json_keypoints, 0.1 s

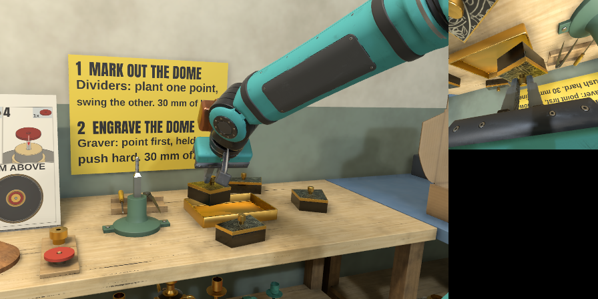R 586 22 108, 68 -16 -71, 24 97 1, 15. Camera -186 429 338, 86 -48 -19, -48 -88 5
{"arm": {"points": [504.0, 41.5, 193.0, 582.0, 5.4, 107.5, 590.2, 39.2, 107.8]}}

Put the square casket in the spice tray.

{"arm": {"points": [518.9, 47.8, 186.8, 590.4, 1.7, 101.6, 599.3, 20.0, 101.6]}}
